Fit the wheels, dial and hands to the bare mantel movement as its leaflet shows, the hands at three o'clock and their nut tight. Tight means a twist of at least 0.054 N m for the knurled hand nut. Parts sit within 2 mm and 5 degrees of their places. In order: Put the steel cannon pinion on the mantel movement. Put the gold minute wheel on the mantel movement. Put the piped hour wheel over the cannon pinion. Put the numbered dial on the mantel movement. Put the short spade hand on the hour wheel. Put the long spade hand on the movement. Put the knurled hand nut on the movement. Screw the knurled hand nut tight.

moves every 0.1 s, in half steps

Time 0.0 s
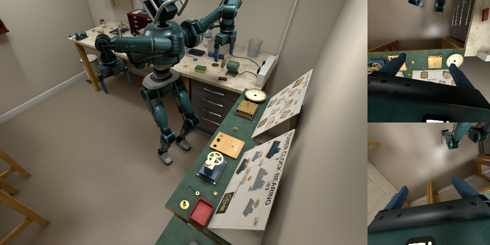C545 R421631450500600500575500566110e490590472 L555618494500600500576499565110e575570567

hold
B501499500
B502497500
B505494500
B507490501
B510487501
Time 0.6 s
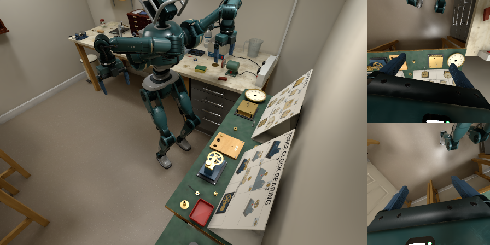C545 R420631447500600500575500566110e490590469 L554618492500600500575499566110e574570564

B512484501
B514481501
B516479501
B518476501
B520473501
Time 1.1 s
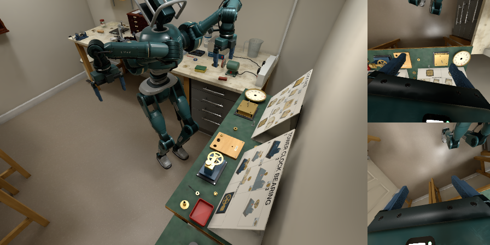C545 R418631434500600500575500566110e488590456 L552618479500600500575499566110e572570551

B522471501
B524469502
B525467502
B526466502
B527464502
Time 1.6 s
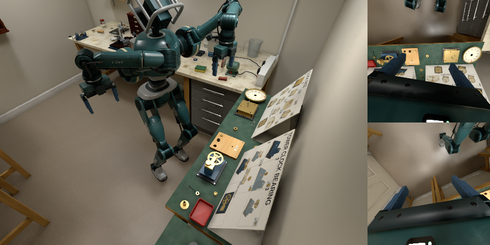C545 R414631413500600500575500567110e484590435 L548618458500600500575499566110e567570531

B528463502
B528462502
B529461502
B530461502
B530461502
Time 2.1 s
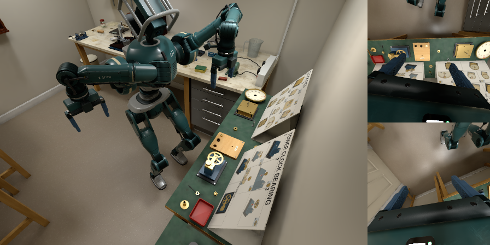C545 R410631387500600500574500567110e479590410 L543618433500600500574499567110e562570506

B530461502
B529461502
B528462502
B528463502
B527464502
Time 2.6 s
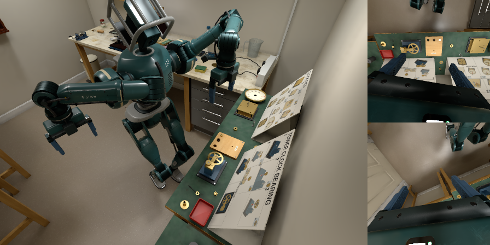C545 R406631360500600500574500568110e475590384 L539618408500600501574499567110e557570481

B526465502
B525467501
B524469501
B522471502
B520473502
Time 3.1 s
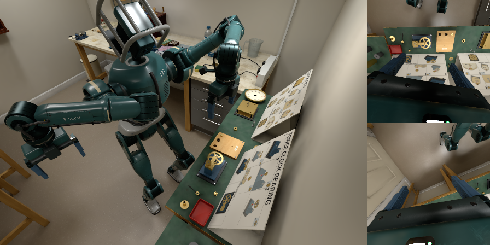C545 R403631338500600500573500568110e472590362 L535618387500600501573499568110e553570460

B519475501
B517478501
B514481501
B512484501
B510487501
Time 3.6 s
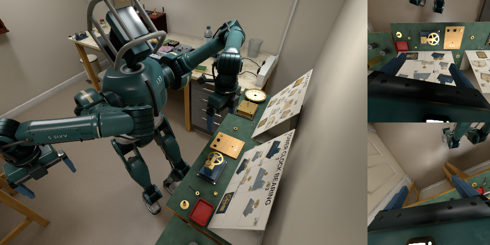C545 R400631324500600500573500568110e470590348 L533618373500600501573499568110e551570446

B508490500
B505493500
B503496500
hold
hold
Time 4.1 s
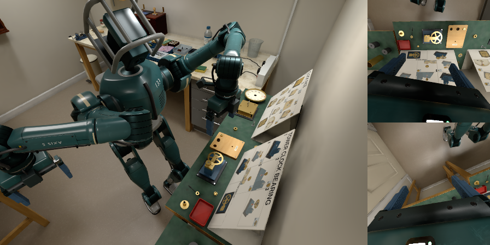C545 R400631320500600500573500568110e469590344 L532618369500600501573499568110e550570442

hold
hold
hold
L503502503500498500460
L508504510502494501460
L520510526503486503460
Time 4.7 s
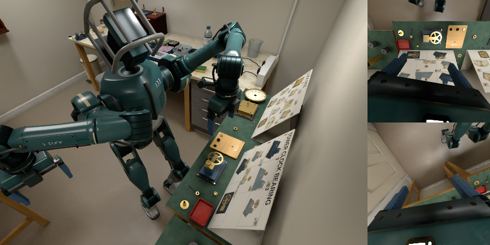C545 R400631320500600500573500568110e469590344 L533618370500600501572499570100e550570443

L534518543505476505460
L551530564506464510460
L563540580507454512460e535526578
L569552588507450512460e532532588
L569560588507448512460e529542589
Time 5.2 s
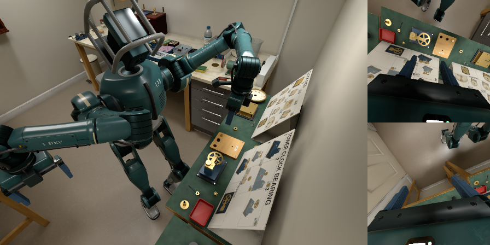C545 R400631320500600500573500568110e469590344 L547627387491599504543500590055e558577460

L569568588505448514467e527552590
L570570586505448514500e521558591
L570570586502450515500e515568589
L570570586502450515500e510582590
L570570586500448515500e501582585
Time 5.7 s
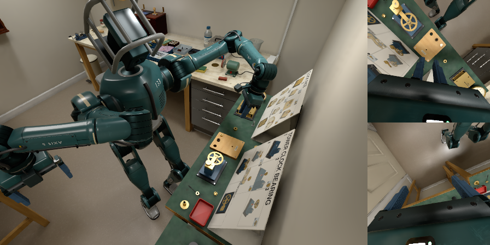C545 R400631320500600500573500568110e469590344 L567646411475597499495500600022e564595485

L570570584499448512500e490576580
L572570584497448512500
L573570582496448513500
L573570582494448513500
L573570582493450511500
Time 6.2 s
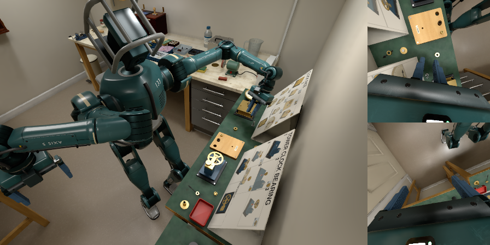C545 R400631320500600500573500568110e469590344 L586665433468593481448500586022e559612505

L573568580493450511500
L569562575492452508500
L557554563492460506500
L545544548495470503500
L527532528498482501500
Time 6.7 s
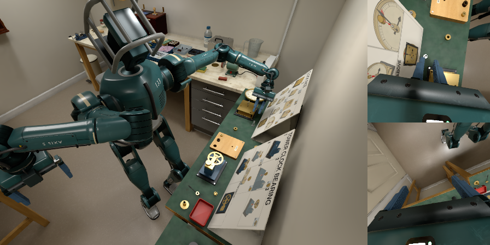C545 R400631320500600500573500568110e469590344 L603681451472588462419500559022e555619511

L513522514
L503512503500498500500
L501504498
hold
L500500500
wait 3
L501500498
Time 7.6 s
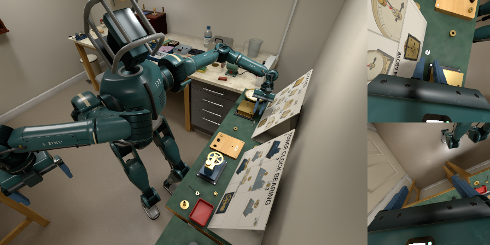C545 R400631320500600500573500568110e469590344 L605684453473588460417500556022e555619510

L499502496
L497504489
L492508483
L491516481
L490522483
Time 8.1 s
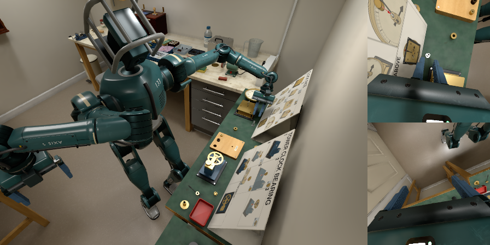C545 R400631320500600500573500568110e469590344 L603686450473588460417500556022e556619510

L492526483
L492530485
L491530487
L491528489
L494522490
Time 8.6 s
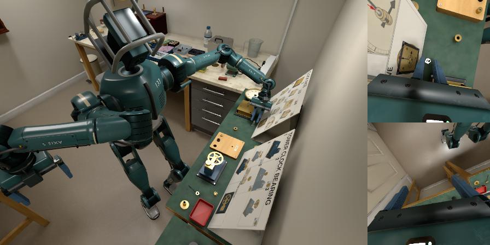C545 R400631320500600500573500568110e469590344 L601694446473588460417500556022e557619507

L496516493
L497510495
hold
hold
L500500500501500498479
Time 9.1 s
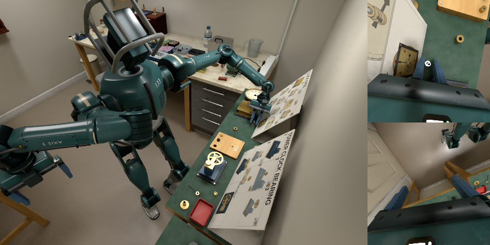C545 R400631320500600500573500568110e469590344 L600696445473588460417500556022e558619506

hold
hold
hold
hold
hold
L500492500
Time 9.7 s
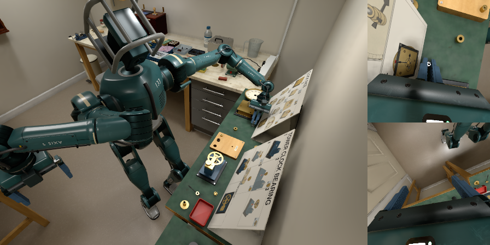C545 R400631320500600500573500568110e469590344 L600696445474588460417500556008e558619507

L499480502
L499454512500502500500
L499430527500506500500
L496418553499512502500
L492414575499518502500
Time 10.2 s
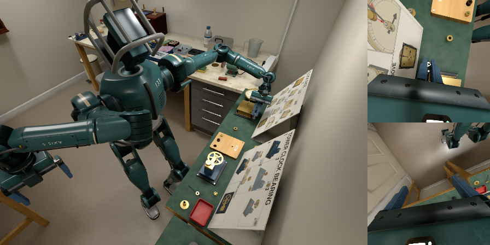C545 R400631320500600500573500568110e469590344 L600682451472588461420501560008e553620513

L490422590500522500500
L490434597500524500500
L491462587501522502500
L493488569502518501500
L497506543500510500500
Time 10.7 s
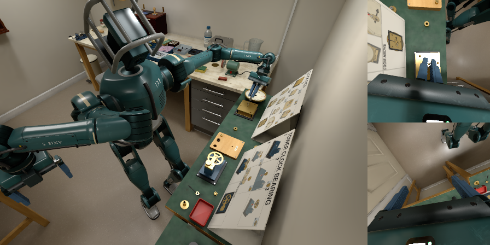C545 R400631320500600500573500568110e469590344 L598668474466588467432501574008e546623520

L499510520500504500500
L498510508
L499508502
hold
hold
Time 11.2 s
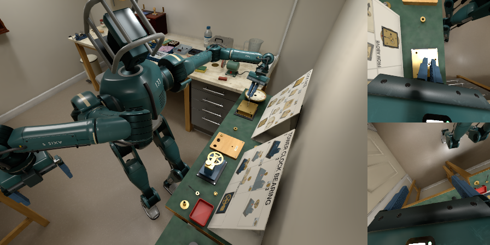C545 R400631320500600500573500568110e469590344 L598670476465588468434501575008e546623520

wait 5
L502502501
L504506501501500502500
L504508501
L504508501
L502510501
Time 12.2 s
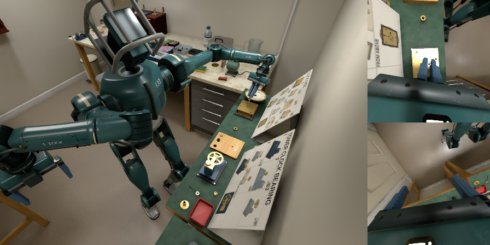C545 R400631320500600500573500568110e469590344 L599672477464588468433500575008e547623520

L500510500
L500510500
L500510500
L500512500
L500512500
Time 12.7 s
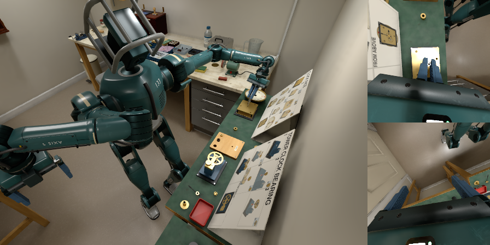C545 R400631320500600500573500568110e469590344 L599675477464588468434500575008e547623519

L500510500
L500508500
L500512500
L500496500
hold
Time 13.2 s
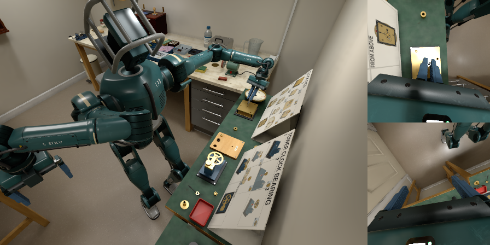C545 R400631320500600500573500568110e469590344 L599676476464588468434500575008e547623519

hold
hold
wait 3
L501500498499500502500
hold
hold
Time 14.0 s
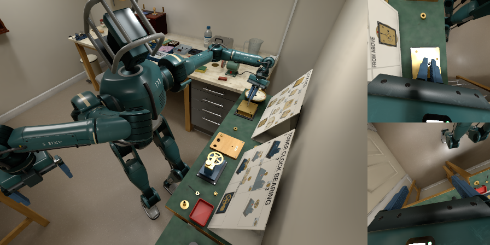C545 R400631320500600500573500568110e469590344 L599675476463588468434499575008e547622519

hold
L502502501
L499502502500500500500
L498502499
hold
L502500499
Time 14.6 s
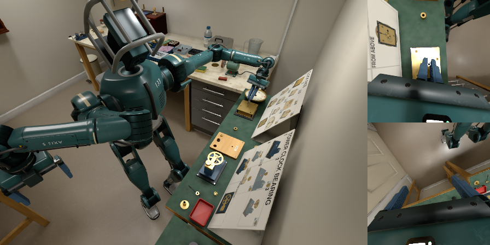C545 R400631320500600500573500568110e469590344 L599676476464588468434499575008e547622519

hold
L500500500
hold
hold
L501500498
L500504500
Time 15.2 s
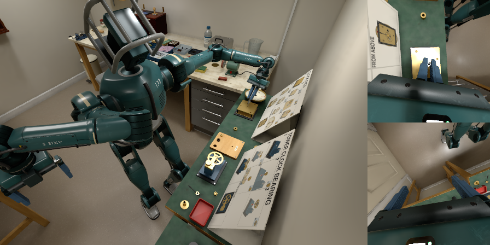C545 R400631320500600500573500568110e469590344 L599676476463588468434499575008e548622519

L500506500
L500510500
L500512500
L500512500
L500510500
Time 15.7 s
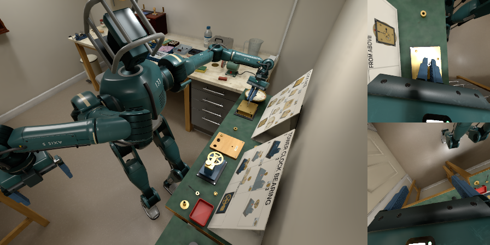C545 R400631320500600500573500568110e469590344 L599678476463587468434499575008e548622519

L500510500
L500512500
L500512500
L500510500
L500510500
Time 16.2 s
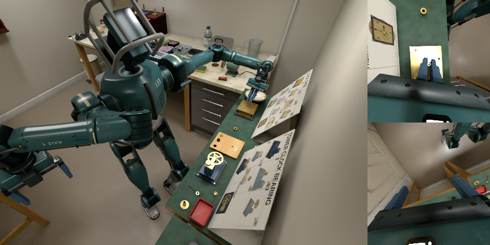C545 R400631320500600500573500568110e469590344 L599681476463587468434499575008e548622518

L500512500
L500512500
L500510500
L500510500
L500510500
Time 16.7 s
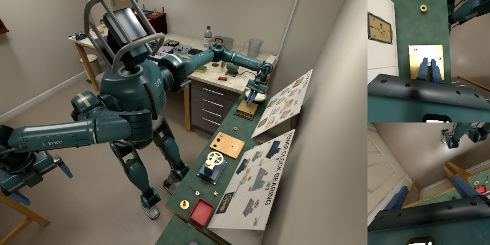C545 R400631320500600500573500568110e469590344 L599684476463587468433499575008e548622518

L500508500
L500506500
L500506500
L500508500
hold
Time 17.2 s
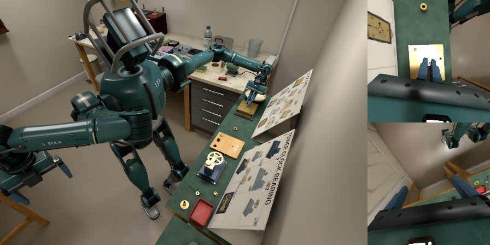C545 R400631320500600500573500568110e469590344 L599685476463587468434499575008e549622518

L502502501
hold
L500502500
hold
hold
hold
L500502500500500500513
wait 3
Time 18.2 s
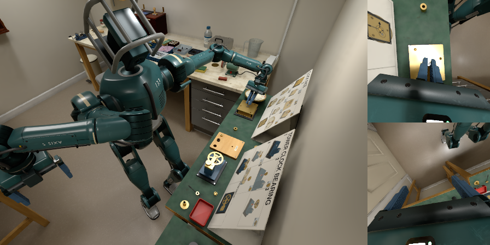C545 R400631320500600500573500568110e469590344 L599685476463587468434499575008e549622518

hold
hold
hold
hold
L500498500
L500492500
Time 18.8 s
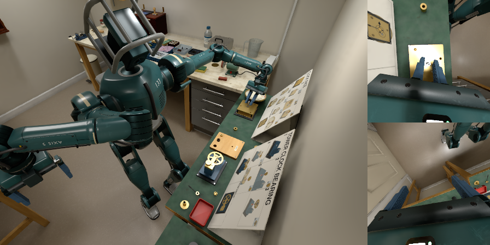C545 R400631320500600500573500568110e469590344 L599685476463587468434499575021e549622518

L500482500
L500458500
L502434494500496500495
L502420478500486500500
L502416461500476500500
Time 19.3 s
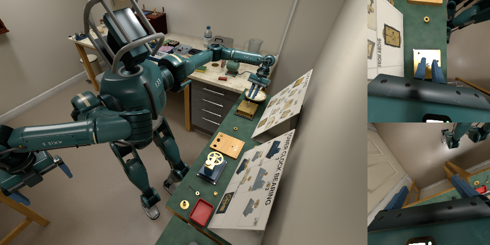C545 R400631320500600500573500568110e469590344 L599670473466588466428500570016e547622519

L504416435500460500500
L506420412500444500500
L509442399500434500500
L510466395500432500500
L508486394499430502500
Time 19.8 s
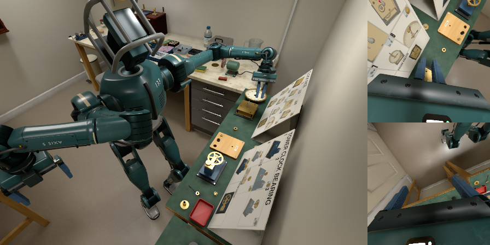C545 R400631320500600500573500568110e469590344 L600654448489588454402500522016e547621519

L510496395498430499500
L510500397498430499500
L509502399498430499500
L509502399498428499500
L509502399500430500500
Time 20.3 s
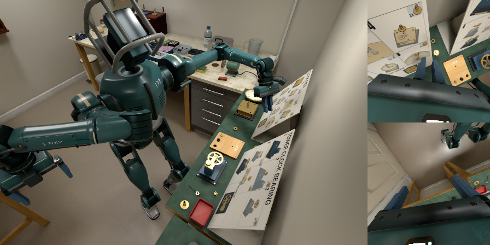C545 R400631320500600500573500568110e469590344 L603654421520588456409500458016e554618512

Re502500501 L509510401500430500500e550464425
L508524405500432500500
L505538421501440498500
L502556438500452500500
L502560461498470499500
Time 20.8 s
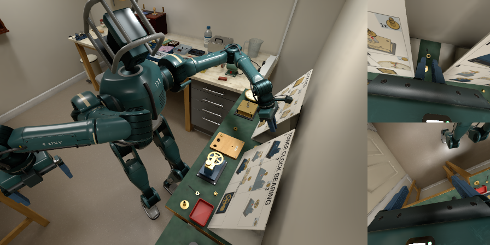C545 R400631320500600500573500568110e469590344 L604664399539588473443500418016e566611490

L503554482498484499500
L501536496
L500518500
L500508500
hold
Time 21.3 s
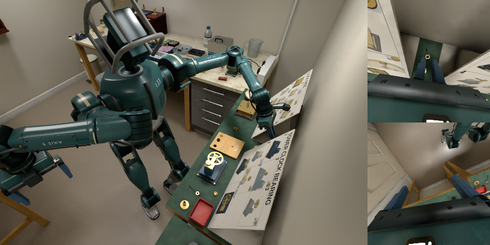C545 R400631320500600500573500568110e469590344 L604671398540588474447499415016e567612486

hold
hold
L497498495502500501514
L494498492502500501540
L496498493500500500540
L499500498500500500540
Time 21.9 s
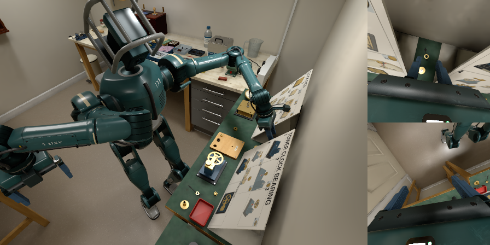C545 R400631320500600500573500568110e469590344 L603670397540588475447500415042e568612485

L500500500500500500540
L500500500500500500540
L500500500500500500540
L500500500500500500534
hold
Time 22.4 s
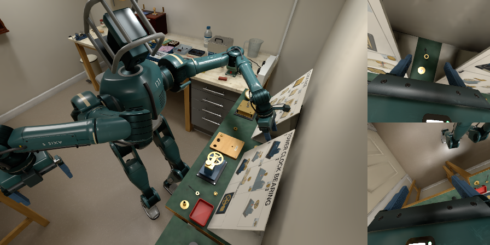C545 R400631320500600500573500568110e469590344 L603670397540588475447500415087e568612484

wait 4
L500500500500500500460
L500500500500500500460
L500500500500500500460
hold
hold
hold
